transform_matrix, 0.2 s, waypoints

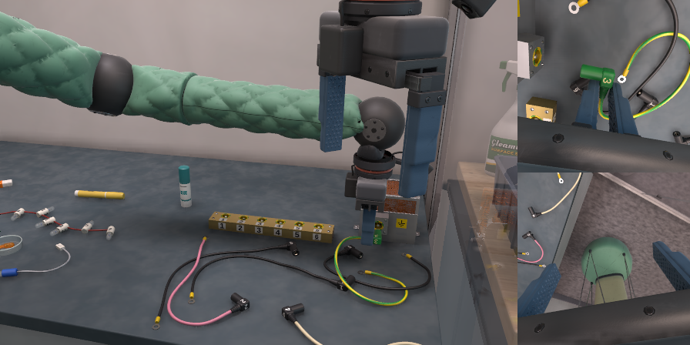R 631 -113 347, 0 0 -100, 0 -100 0, 110. L 873 189 62, 0 0 -100, -62 -78 0, 13. Camera 378 -449 496, 37 85 -37, 91 -40 -1
right matrix: 1.000 0.000 -0.002 0.631 0.000 -1.000 -0.001 -0.113 -0.002 0.001 -1.000 0.347; gripper: 0.110
left matrix: 0.784 -0.621 -0.004 0.873 -0.621 -0.784 0.000 0.189 -0.003 0.002 -1.000 0.062; gripper: 0.013

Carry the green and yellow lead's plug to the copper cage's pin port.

right matrix: 1.000 0.000 -0.001 0.631 0.000 -1.000 -0.001 -0.113 -0.001 0.001 -1.000 0.347
left matrix: 0.785 -0.619 -0.004 0.877 -0.619 -0.785 0.000 0.194 -0.003 0.003 -1.000 0.060; gripper: 0.000
